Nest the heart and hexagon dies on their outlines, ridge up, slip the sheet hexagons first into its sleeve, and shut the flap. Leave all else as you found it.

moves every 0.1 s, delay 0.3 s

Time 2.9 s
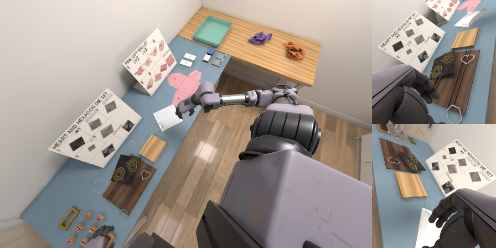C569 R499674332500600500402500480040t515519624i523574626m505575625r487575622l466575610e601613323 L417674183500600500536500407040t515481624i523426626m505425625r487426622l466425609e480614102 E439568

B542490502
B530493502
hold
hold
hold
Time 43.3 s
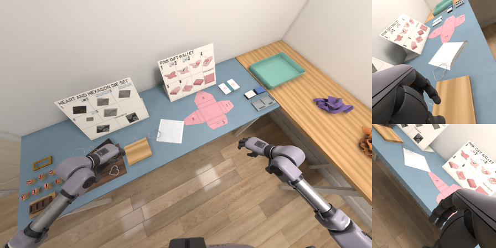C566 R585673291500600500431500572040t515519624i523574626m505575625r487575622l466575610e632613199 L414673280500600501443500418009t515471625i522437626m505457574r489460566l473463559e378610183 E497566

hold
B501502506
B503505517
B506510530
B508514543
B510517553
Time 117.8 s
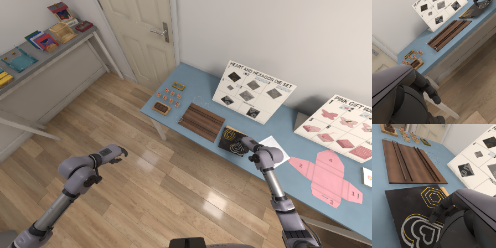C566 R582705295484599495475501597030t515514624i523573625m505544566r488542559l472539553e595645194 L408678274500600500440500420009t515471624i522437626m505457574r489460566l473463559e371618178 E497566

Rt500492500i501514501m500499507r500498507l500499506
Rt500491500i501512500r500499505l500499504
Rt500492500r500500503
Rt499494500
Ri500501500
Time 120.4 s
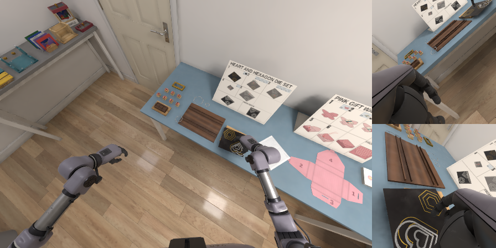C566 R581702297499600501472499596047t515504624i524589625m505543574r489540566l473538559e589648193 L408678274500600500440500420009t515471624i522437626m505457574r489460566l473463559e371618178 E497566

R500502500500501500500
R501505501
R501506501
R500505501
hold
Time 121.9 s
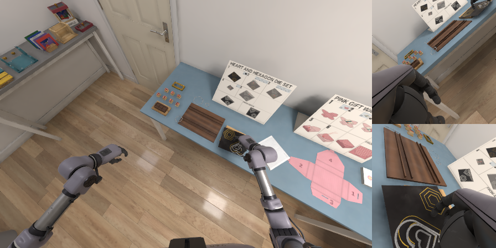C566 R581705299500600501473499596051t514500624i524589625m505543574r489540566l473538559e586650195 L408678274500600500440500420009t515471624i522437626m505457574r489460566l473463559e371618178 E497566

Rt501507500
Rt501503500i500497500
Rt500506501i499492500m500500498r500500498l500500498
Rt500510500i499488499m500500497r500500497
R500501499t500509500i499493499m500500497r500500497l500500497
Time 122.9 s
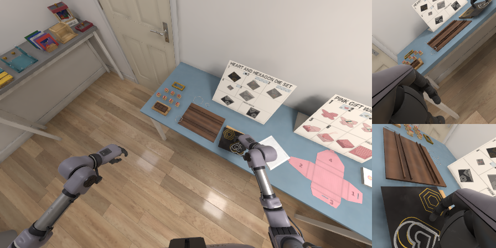C566 R581704299500600501473499596037t515510625i523579625m505543570r489540563l473538556e586650195 L408678274500600500440500420009t515471624i522437626m505457574r489460566l473463559e371618178 E497566

hold
hold
R500500501
hold
R501500498500501500500
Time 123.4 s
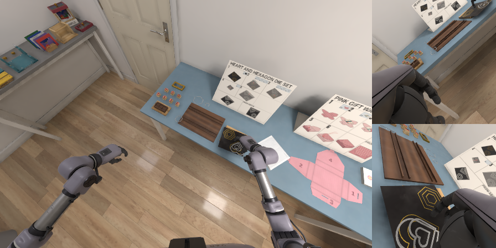C566 R582703297500600501477499597048t515503625i524589625m505543574r489540566l473538560e587649193 L408678274500600500440500420009t515471624i522437626m505457574r489460566l473463559e371618178 E497566

R505500491500505500500
R508501487500508500500
R506503491500506500500
R503503497
R500503501
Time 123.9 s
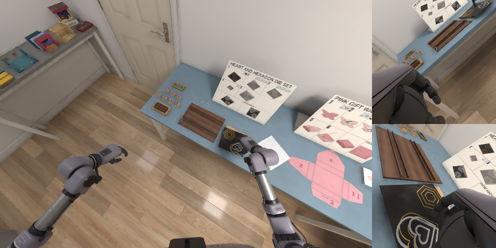C566 R583703295500600501481499598048t515503625i524589625m505543574r489540566l473538560e588649191 L408678274500600500440500420009t515471624i522437626m505457574r489460566l473463559e371618178 E497566

R500503500
R500503501
R500503502
R499503502
R499502501
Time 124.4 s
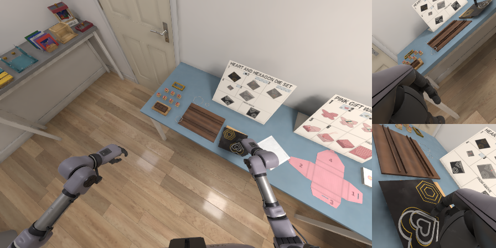C566 R584704294500600501485499599048t515503625i524589625m505543574r489540566l473538560e588648188 L408678274500600500440500420009t515471624i522437626m505457574r489460566l473463559e371618178 E497566

R499502502t500503499i500501500
R498502502
R498502503t500505500
R498502502
R498502503t501504501
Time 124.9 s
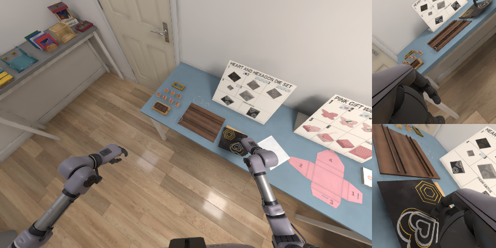C566 R584705295500600501485499599050t515501624i524589625m505543574r489540566l473538560e587649190 L408678274500600500440500420009t515471624i522437626m505457574r489460566l473463559e371618178 E497566

R498502503t501505501
R498502503
Rt502507501
R499502502t502508501
hold
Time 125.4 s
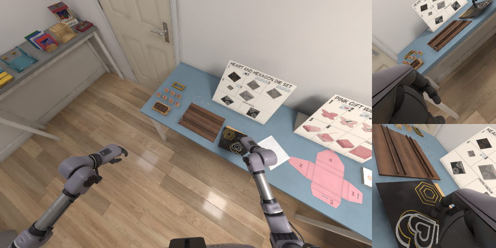C566 R583705296500600501485499599051t514500624i524589625m505543574r489540566l473538560e586650191 L408678274500600500440500420009t515471624i522437626m505457574r489460566l473463559e371618178 E497566

R499502500
hold
R499501499
R499498499
R500492500t500502500i500497501
R500483500t499503499i499493500
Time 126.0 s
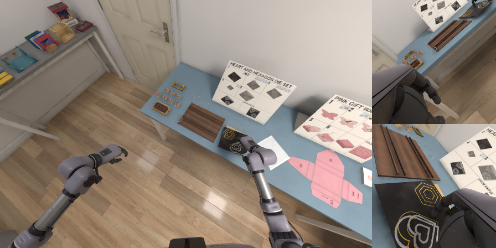C566 R583705297500600501485499599047t515504625i524589625m505543574r489540566l473538560e585650192 L408678274500600500440500420009t515471624i522437626m505457574r489460566l473463559e371618178 E497566

R500475500t499505500i499490500
R500468500t500508500i499490500
R500469500t500510500i499490500
R500480500t500508500i499490500
R500494500t500508500i499490500
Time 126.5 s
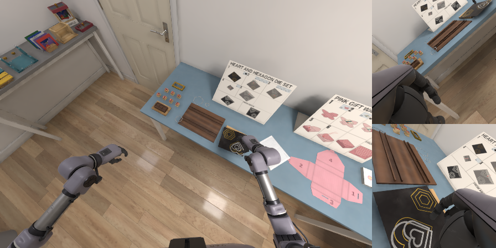C566 R583697296500600501485499599036t515511624i524581626m505543574r489540566l473538560e588648191 L408678274500600500440500420009t515471624i522437626m505457574r489460566l473463559e371618178 E497566

Rt500508500i500494500
Rt500509500i500494500
Rt500502499i499494499r500500499l500500499
Rt500500499i500498500r500499500 B501502496
Rt500502500 B503506489
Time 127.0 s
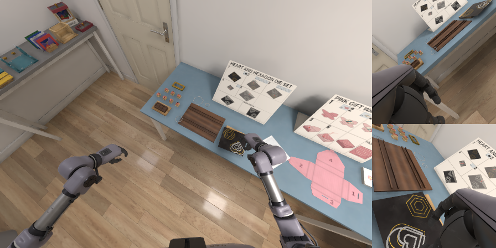C566 R583690297500600501485499599016t515524625i522567626m505543574r489540566l473538560e593646191 L408678274500600500440500420009t515471624i522437626m505457574r489460566l473463559e371618178 E497566

Rt500502500i500498499 B505510480
Rt500506499i499493498m500500498r500501498l500500499 B508514471
Rt500501500i500501500m500501500r500501500l500500501 B510518462
Rt500501500i500501500m500500501l500500501 B512523453
Rt501504499i500497499m500500499r500500499l500500499 B514527447
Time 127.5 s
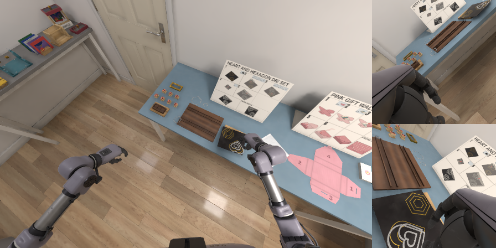C566 R591684296500600501486499599010t515528624i522562625m505543574r489540566l473538559e601641191 L416672276500600500439500421009t515471624i522437626m505457574r489460566l473463559e380613178 E497566

Rt500499501i500502501m500500501r500499500l500499500 B516530441
Rt500502500i500499500m500500499l500500499 B519533433
Rt499498501i500504501m500500501r500500501l500500501 B520534428
Rt500499500 B522536424
B522538421
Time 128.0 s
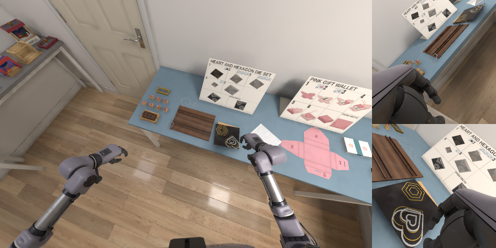C565 R587685298500600501488499599007t515530624i522561625m505543574r489540565l473537559e596642194 L412673282500600500437500422009t515471624i522437626m505457574r489460566l473463559e374614183 E497566

B523540418
R500500500 B524541414
B525542413
B525542413
B524540416
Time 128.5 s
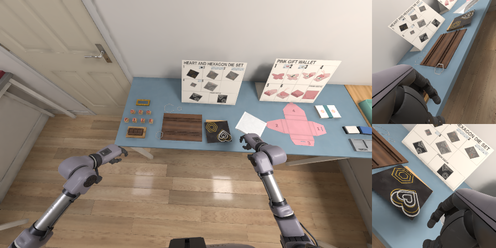C566 R589686297500600501488499599009t515529624i522564625m505543574r489540566l473537560e599642193 L414674280500600500437500422009t515471624i522437626m505457574r489460566l473463559e377614180 E497566

B524540416
B522537422
B521536425
B520534429
B518533433
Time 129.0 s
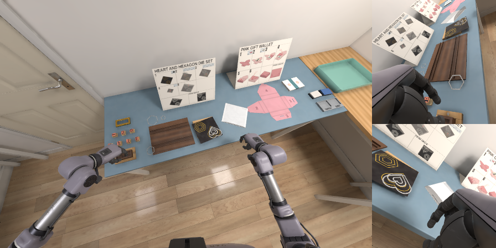C566 R589684296499600502488498599009t515529624i522564625m505543574r489540566l473537560e598640192 L413672280500600500437500422009t515471624i522437626m505457574r489460566l473463559e376613180 E497566

B516529441
B514526448
B512521456
B510518463
B507513472
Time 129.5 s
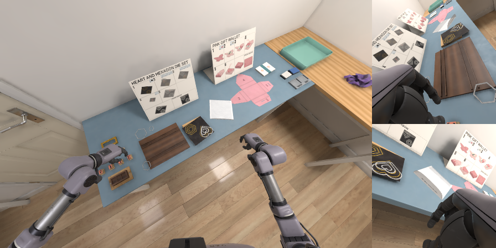C566 R589686299499600501487499599009t515529624i522564625m505543574r489540566l473537560e599642195 L413674281500600500438500421009t515471624i522437626m505457574r489460566l473463559e377615182 E497566

B504509482
B502505491
hold
hold
hold
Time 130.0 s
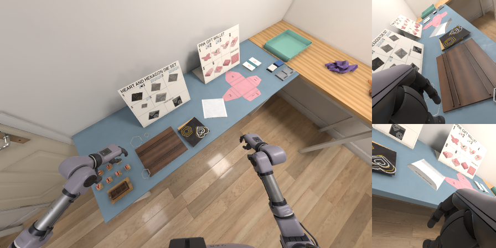C566 R587686301500600501486498599009t515529624i522564625m505543574r489540566l473537560e596643196 L412674281500600500439500421009t515471624i522437626m505457574r489460566l473463559e375615184 E497566

hold
hold
R482502510501488501500 L512503507502502498500
R465505520503476501500 L524505514505504495500
R457504526504470502500 L534506521506506493500
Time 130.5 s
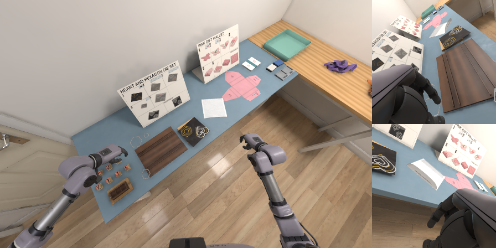C565 R588686302500600501484499599009t515529624i522564625m505543574r489540566l473537560e599642197 L413673278500600500440500420009t515471624i522437626m505457574r489460566l473463559e378614182 E497566

R457505525503470502500 L537507522507507493500
R457505525503470502500 L542509524507508491500
R457505525503470503500 L545509526508509490500
R457506525502470504500 L546509528508509490500
R458506525501470504500 L547509528507508490500
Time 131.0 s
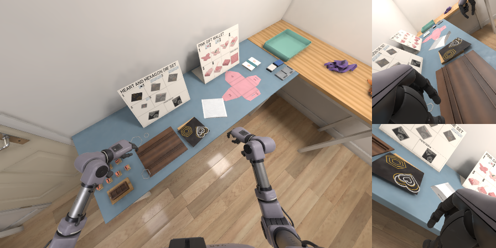C565 R570688312496600505444494583009t515529624i522564625m505543574r489540566l473537560e588648208 L428676287510599509434514426009t515471624i522437626m505457574r489460566l473463559e397635185 E497566

R459506525501471503500 L547510528507508489500
R458506525501471504500 L547510528507509489500
R462506523501474504500 L547510528507509489500
R469506519501478503500 L547510528507509488500
R480508511501486502500 L547511529506509488500
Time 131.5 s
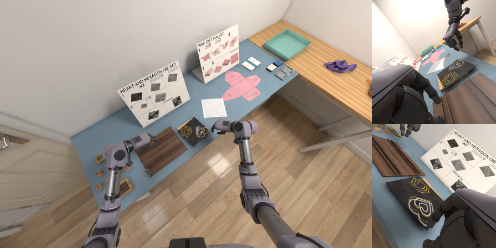C565 R547691325488599504410487542009t515529624i522564625m505543574r489540566l473537560e572649233 L453682302531593519428536440009t515471624i522437626m505457574r489460566l473463559e425650199 E497566

R493510503 L545511528505508489500
R500510499 L544512526505508489500
R501507500 L542512525504508489500
R500503501 L537510524504507490500
L530509520503505492500
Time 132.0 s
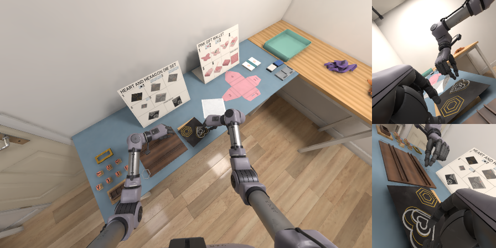C565 R536696331483599501403483517009t515529624i522564625m505543574r489540566l473537560e562643250 L479687318552582522429556457009t515471624i522437626m505457574r489460566l473463559e443652218 E497566

L518511510502503495500
R500501499 L505512503
L499510500
L498507500
L500504500
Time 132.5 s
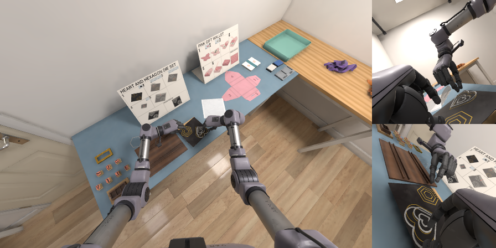C565 R536697331483599502403483517009t515529624i522564625m505543574r489540566l473537560e562643250 L495692327565573521434568468009t515471624i522437626m505457574r489460566l473463559e450646236 E497566

hold
hold
hold
R500502500 L499505500499500500500
R500504500499501499500 L499509500499500501500
R500504500 L499510500
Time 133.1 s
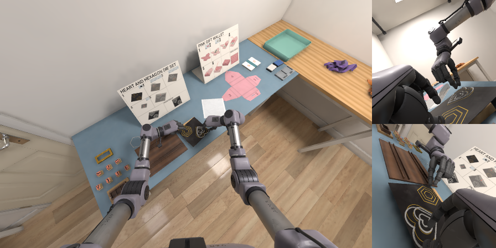C565 R536697331483599501403483517009t515529624i522564625m505543574r489540566l473537560e562643250 L494695327565573521434568468009t515471624i522437626m505457574r489460566l473463559e449646238 E497566

R500503501 L500507500
R500504501 L500504500
R500505500
hold
Lt500502501
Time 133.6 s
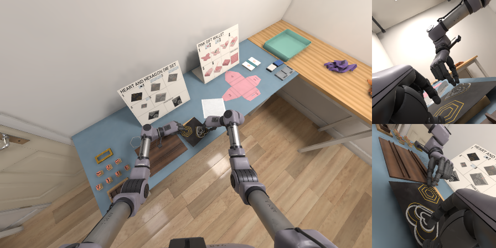C565 R536699331484599501403484518009t515529624i522564625m505543574r489540566l473537560e562643251 L494698327565574520434567467009t515470624i522437626m505457574r489460566l473463559e449645240 E497566

R499502499
R498502499 Lt500503501
R497502499t499499501 Lt500504501
R496502499
R495502499 Lt500505501
R494503499
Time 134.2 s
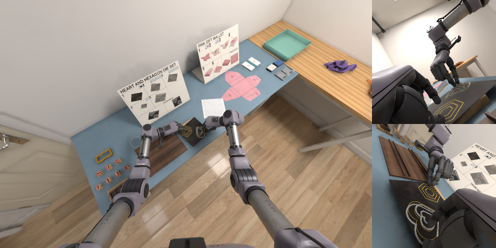C565 R536699331484599501403485518009t515529624i522564625m505543574r489540566l473537560e561643251 L494698327564574520434567467007t515469624i522437626m505457574r489460566l473463559e449645240 E497566

R494503498 Lt499505501
R494503498t500502499
R496503498500500501500t500503499 Lt499506502
hold
Rt501501500
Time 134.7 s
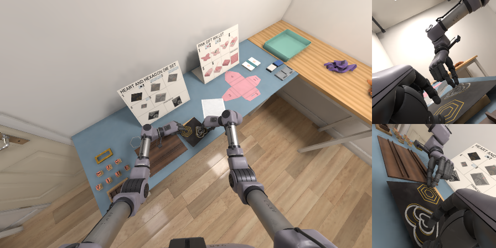C565 R534699331485599501403485518011t514527625i522564625m505543574r489540566l473537560e560643251 L494698327564574520434567467007t516469624i522437626m505457574r489460566l473463559e449645240 E497566

Lt499507501
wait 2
R499499498t501500501 Lt498508501
R500496498500499501500
R504495500500498504500t501499500 Lt498508500
R510496501500496507500t500499500
R512497501501494509500 Lt499509501
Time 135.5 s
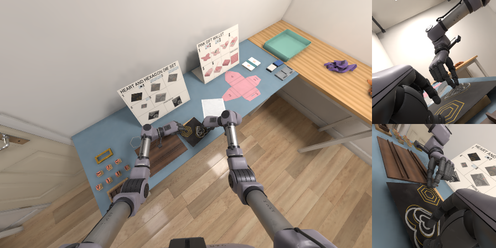C565 R533699331484599501403484518009t515530625i522564625m505543574r489540566l473537560e559643251 L494698327565574520434567467008t515469625i522437626m505457574r489460566l473463559e449645240 E497566

R510498500501494509500 Lt499508501
R506500500
R502503500
R499504500
R500503500 Lt499508502
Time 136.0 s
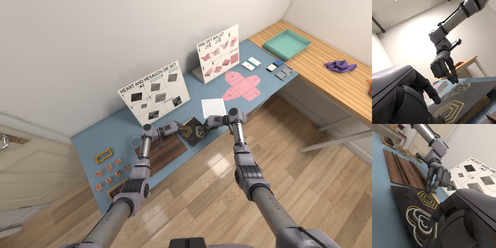C565 R537697331472596500405472510010t515529625i522564625m505543574r489540566l473537560e566641254 L494698327565574520434567467009t515471624i522437626m505457574r489460566l473463559e449645240 E497566

R500503499
R500503499
R499502500
R498502499
R497502499t499500500
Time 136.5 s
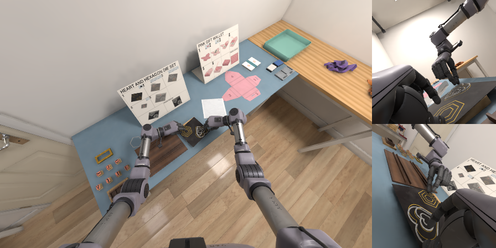C565 R537699331471596500405471510009t515529625i522564625m505543574r489540566l473537560e567640255 L494698327565574520434567467009t515471624i522437626m505457574r489460566l473463559e449645240 E497566

hold
R497502499
hold
Rt500499500 Lt498508501
R498502498
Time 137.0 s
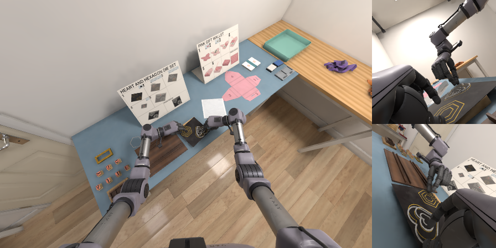C565 R537699332472596500405472510009t515530624i522564625m505543574r489540566l473537560e566640255 L494698327565574520434567467009t515471624i522437626m505457574r489460566l473463559e449645240 E497566

R497501498t500498500
R496501498
hold
R497502498
hold
hold
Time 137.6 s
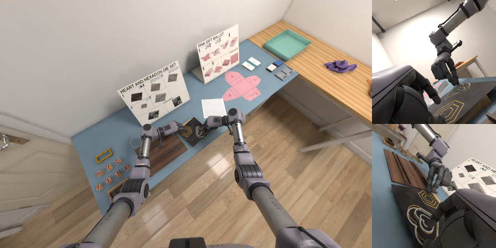C565 R536699331471596500405472510010t515529624i522564625m505543574r489540566l473537560e566640255 L494698327565574520434567467009t515471624i522437626m505457574r489460566l473463559e449645240 E497566

Rt501501500
hold
hold
R499502498499497501500
R498501498499495501500
R497501498500494500500
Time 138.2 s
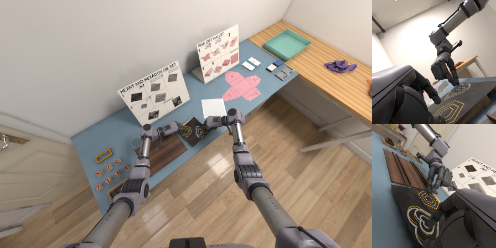C565 R535699331471596500405472510009t515529624i522564625m505543574r489540566l473537560e565640255 L494698327565574520434567467009t515471624i522437626m505457574r489460566l473463559e449645240 E497566

R497501497500493500500 Lt498508502
R498501497500493500500
R498501498500494500500
hold
hold
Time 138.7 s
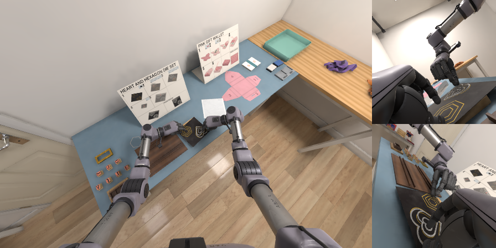C565 R534699330471596497404471501010t515529624i522564625m505543574r489540566l473537560e564638258 L494698327565574520434567467009t515470625i522437626m505457574r489460566l473463559e449645240 E497566

hold
R501502499
R501501499 Lt499509501
R501498499
R500494499
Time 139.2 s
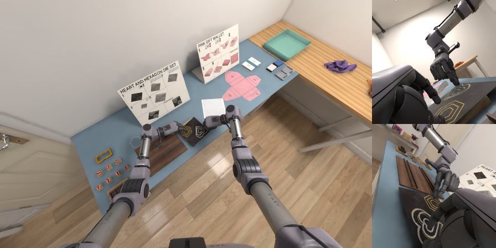C565 R534699330472596496404471497010t515529624i522564625m505543574r489540566l473537560e564637260 L494698327565574520434567467009t515470625i522437626m505457574r489460566l473463559e449645240 E497566

R497495500500505499500
R492498501500510498500 Lt498509501
R489500500499512497500 Lt498509500
R489500501500512497500
R490500501500512497500
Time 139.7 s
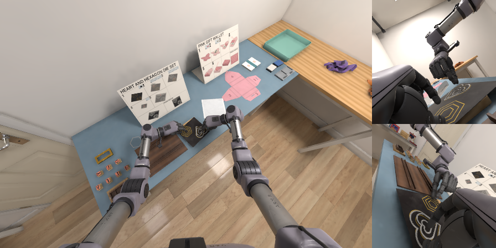C565 R533697330472596497404472501009t515529624i522564625m505543574r489540566l473537560e564638258 L494698327565574520434567467009t515471625i522437626m505457574r489460566l473463559e449645240 E497566

R490501500500512497500
R489501501500513497500
R490501501500512497500 Lt499508502
R494502500500507498500
R497503500
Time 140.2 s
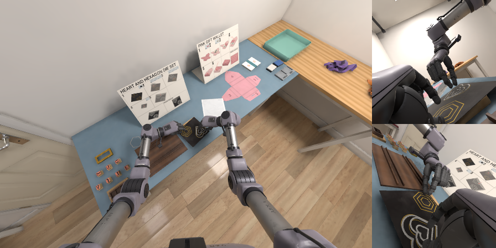C565 R528697331478597502405478523009t515529624i522564625m505543574r489540566l473537560e559644250 L494698327565574520434567467010t515471624i522437626m505457574r489460566l473463559e449645240 E497566

R500504500
R500503500
R500503500
R500503499 Lt499508502
hold
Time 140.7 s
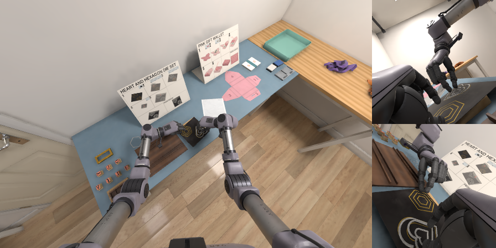C565 R526699331480598504407480531009t515529624i522564625m505543574r489540566l473537560e555645246 L494698327565574520434567467009t515471624i522437626m505457574r489460566l473463559e449645240 E497566

R501502499
R502502499 Lt499508501
hold
R502501498
R502501498t499498501 Lt499509501
hold
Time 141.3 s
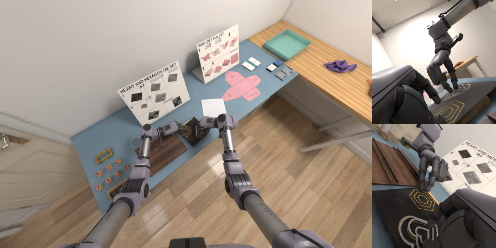C565 R526699331480598504407480531008t516530624i522564625m505543574r489540566l473537560e556645246 L494698327565574520434567467009t515470625i522437626m505457574r489460566l473463559e449645240 E497566

R502501499t499497501
R502501499t499496501 Lt499509501
R502501499
Rt499495501
hold
